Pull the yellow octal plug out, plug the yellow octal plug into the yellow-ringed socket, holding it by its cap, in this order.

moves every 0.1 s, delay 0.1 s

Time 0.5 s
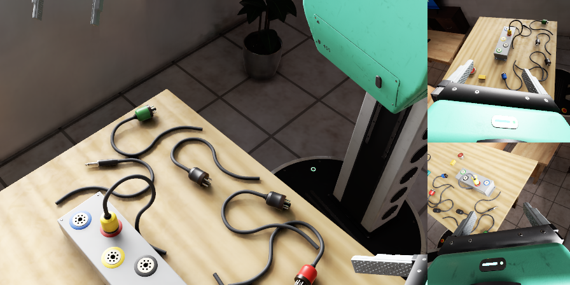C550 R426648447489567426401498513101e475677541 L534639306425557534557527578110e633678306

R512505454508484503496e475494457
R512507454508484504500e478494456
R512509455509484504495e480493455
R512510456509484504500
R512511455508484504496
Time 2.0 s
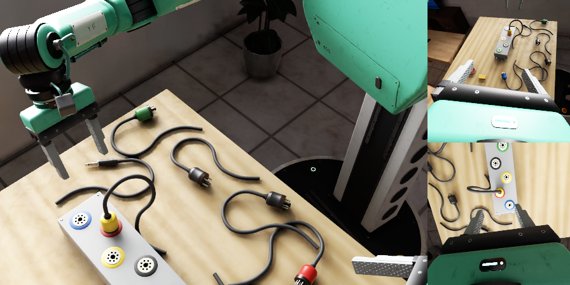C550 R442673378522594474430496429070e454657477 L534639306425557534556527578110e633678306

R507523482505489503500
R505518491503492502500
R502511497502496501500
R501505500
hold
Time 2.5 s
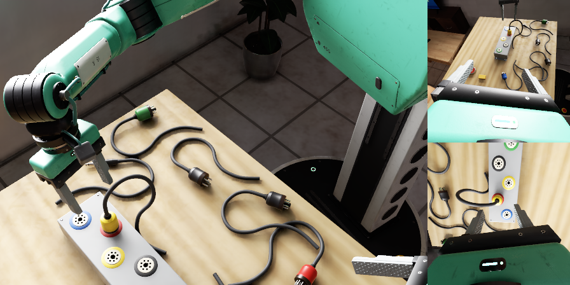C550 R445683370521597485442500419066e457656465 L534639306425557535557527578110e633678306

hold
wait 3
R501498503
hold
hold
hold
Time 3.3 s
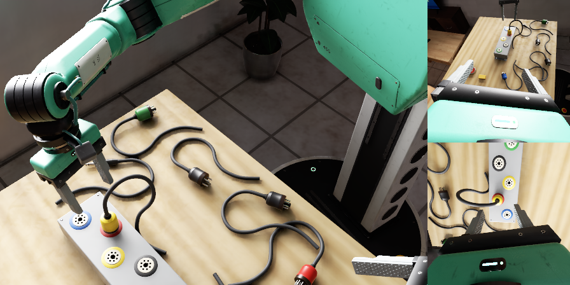C550 R445683371521597485441500419066e457656466 L534639306425557535557527578110e633678306

R502508501
R503518501
R505528501
R507534500500499500491
R508536499
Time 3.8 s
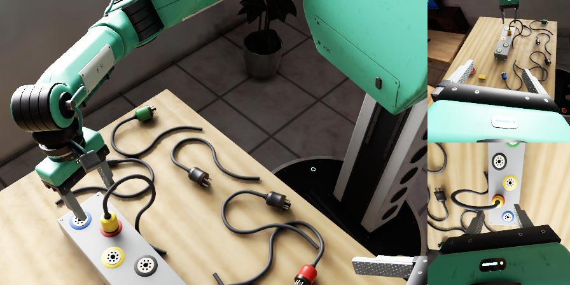C550 R446690370521597485441500419066e458659466 L534639306425557535557527578110e633678306

R507532498499500500481
R506524498
R505516499
R502508500
hold
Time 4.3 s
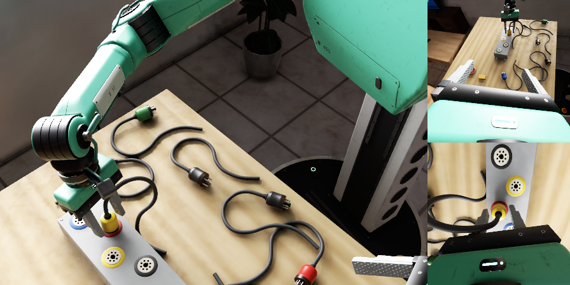C550 R449705369521597485442500419046e460666467 L534639306425557535557527578110e633678306

hold
R501499501500500500460
R501499501500500500460
R501499501500500500468
hold
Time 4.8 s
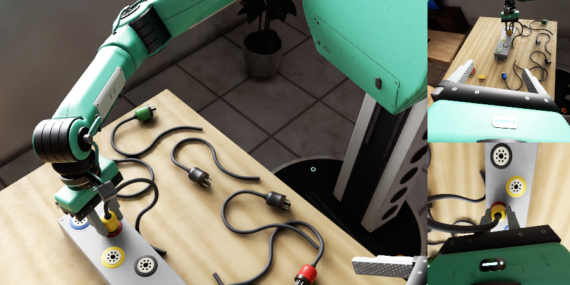C550 R449706369521596485442500419031e461666467 L534639305425557535557527578110e633678306

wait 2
R500496501503500498500
R499493501505500497500
R500492502499500501500e501501500
R500492502492500506500
R500492502497500501500
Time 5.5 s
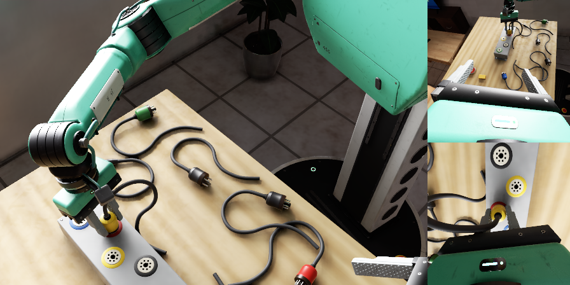C550 R449706369521597485442500418031e461667468 L534640305426557535557526578110e633678306

R499492501505500495500
R500492501502500499500
R501492502494500505500
R500492502497500502500
R499492501506500495500
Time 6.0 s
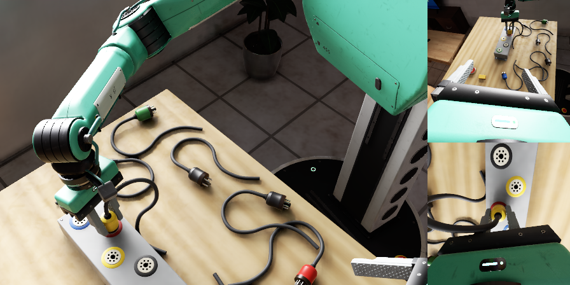C550 R449705369519597482442496419031e461667468 L534640305426557535557526578110e633678306

R500492501502500499500
R500492502493500505500
R500492502497500501500
R499492501506500495500
R500493501502500499500
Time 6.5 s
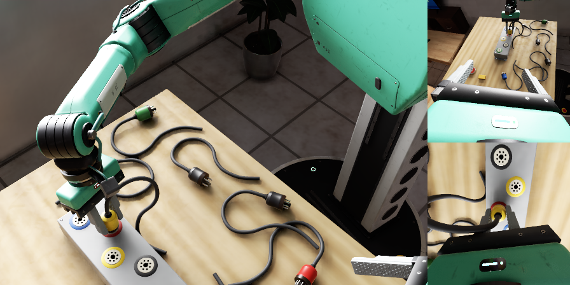C550 R449705369520596483442498418031e460667468 L534639306425557535557527578110e633678306

R501493502493500506500
R500493503494500504500
R500493502501501498500
R500496501504501497500
hold
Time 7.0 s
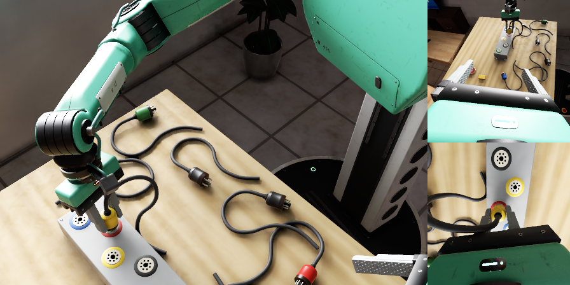C550 R449703369520596483442497419031e460666468 L535639306425557534556527578110e633678306

hold
hold
hold
hold
R500492502
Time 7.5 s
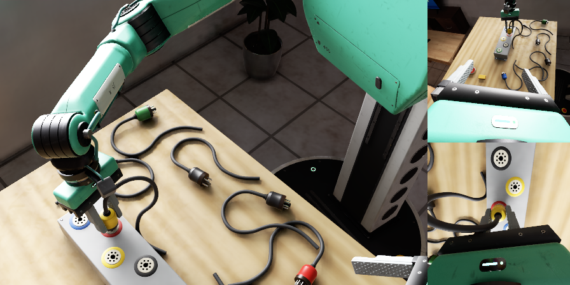C550 R449703369521597484442499419030e460665467 L534639306425557535557527578110e633678306

R499485503
R493482506
R489485510
R487490510
R490495509
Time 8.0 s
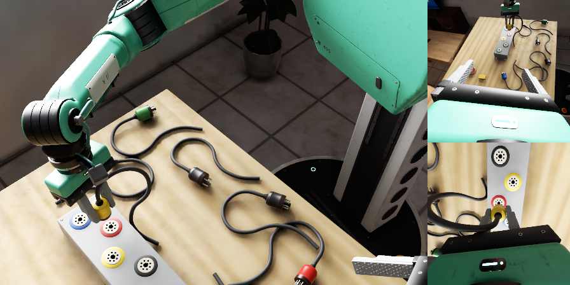C550 R445696372521597484442499419031e458662469 L534639306425557535557527578110e633678306

R494498506
hold
hold
hold
hold
R501498500500503499500
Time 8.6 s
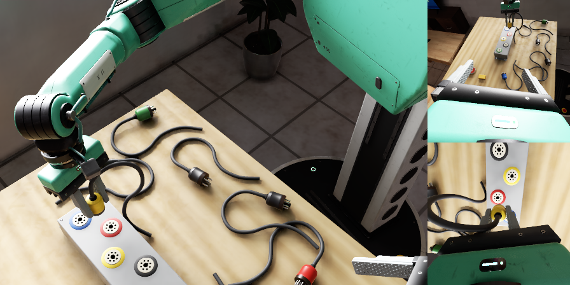C550 R444696373521597485442499419031e458661469 L534639305425557535556527578110e633678306

R502497499500508499500
R502496497500513500500
R502495496500517501500e503505498
R502495495500518500500
R503496495500519500500
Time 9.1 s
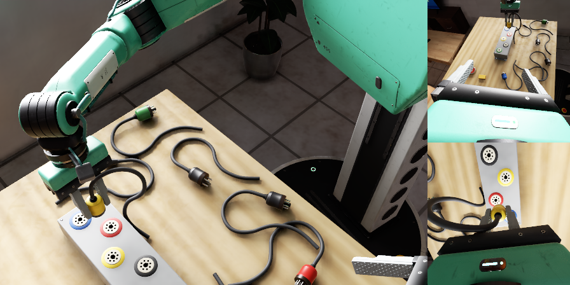C550 R444695371517597481426500433031e458663470 L534639306425557535557527578110e633678306

R503496495500519500500
R503496495500519500500
R503497495500519500500
R503497495500519500500
R503497495500519500500
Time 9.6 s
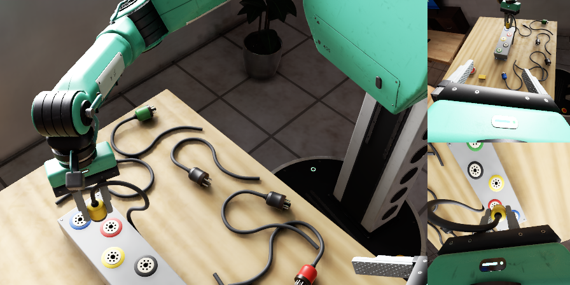C550 R446694368510597476408500462031e459664469 L534639306425557535557527578110e633678306

R503497494500519500500
R503498494500520500500
R503498494499520500500
R503498495500519501500e505506492
R503499495500519500500
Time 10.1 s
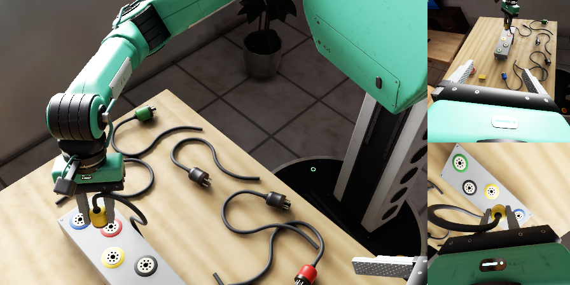C550 R447693364500597474400500500031e461666466 L534639306425557535557527578110e633678306

R503500495500519500500
R503499494500519500500
R503499494500519500500
R503500495500519500500
R503501495500519500500
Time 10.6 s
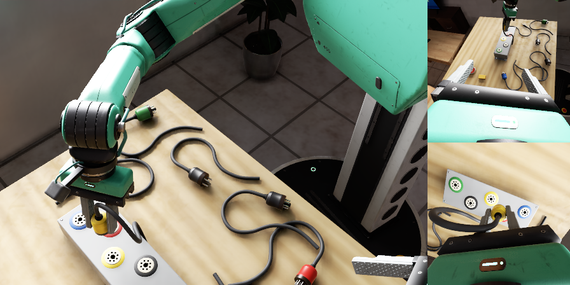C550 R448693360492597476405500532031e463668463 L534639305425557535557527578110e633678306

R503501495500519500500
R503501495500519500500
R503501495500519501500
R503501495500519501500
R503502496500519500500
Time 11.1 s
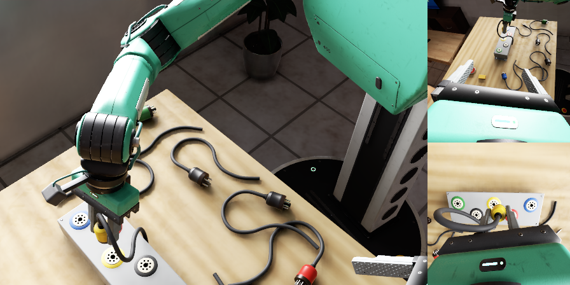C550 R450694357484597480422500562031e466669457 L534639305425557535557527578110e633678306

R503503496500519500500e503495489
R502503497500520500500e501492490
R502503497500520500500e499489491
R502505497500519500500
R501505498500519500500
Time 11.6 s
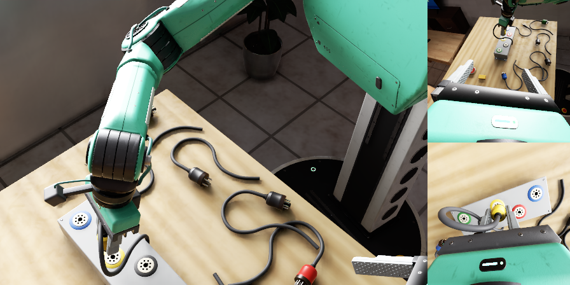C550 R451697354477597488452500588031e467666451 L534639306425557535556527578110e633678306

R502506499499519500500e503496491
R501505500499517500500e499490493
R500504501500515500500e500492493
R501503501500511500500
R501502501500508500500
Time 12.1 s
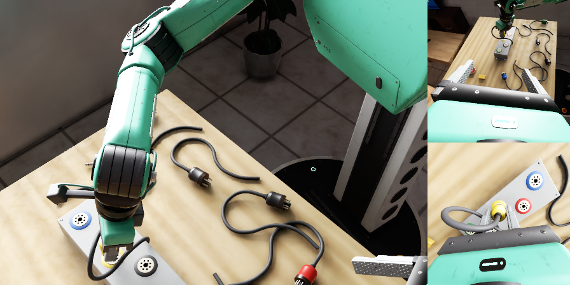C550 R451700353475597495479500598031e468664448 L534639306425557535556527578110e633678306

R501500501500504500500
hold
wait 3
R499499502
R499500502
R500501502
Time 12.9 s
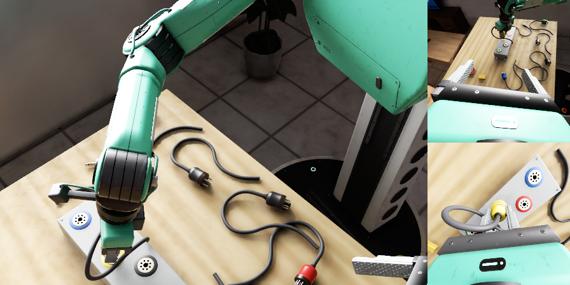C550 R451700353475597496483500598031e468664448 L534639305425557535557527578110e633678306

hold
R500500501
hold
hold
R501500501500501500500
R501501501
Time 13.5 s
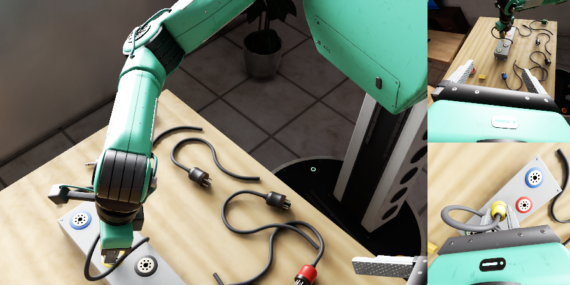C550 R451701354475597496483500598031e468665448 L534639305425557535557527578110e633678306

R501502501
R500503501499500499500
R500503502
R500503502
R501504501
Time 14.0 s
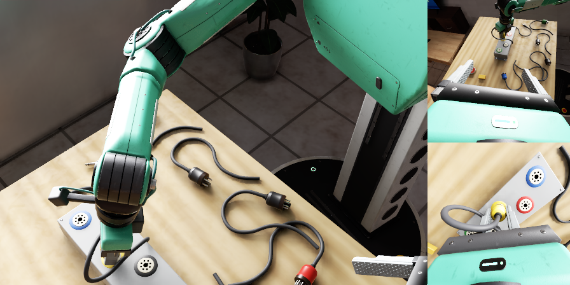C550 R451703353476597495483500599031e469666448 L534639305425557535557527578110e633678306

R501505501
hold
hold
hold
R501505502500500501500 L500499501
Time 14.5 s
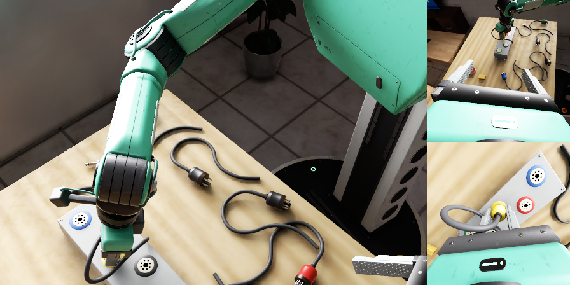C550 R451704353475597495484501599031e469666448 L534639306425557535557527578110e633678306

R501507502500500502500
R500508501500500499500
R500508501501500496500
R500509501500499498500
R501511501500499502500
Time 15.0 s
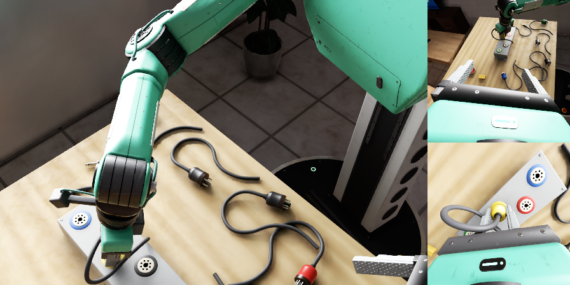C550 R451704353476597496484500599031e469666448 L535639306425557535556527578110e633678306

R501512501500500500500
R500513501501500496500
R500514501500499498500
R501515502500499502500
R500516502500500500500
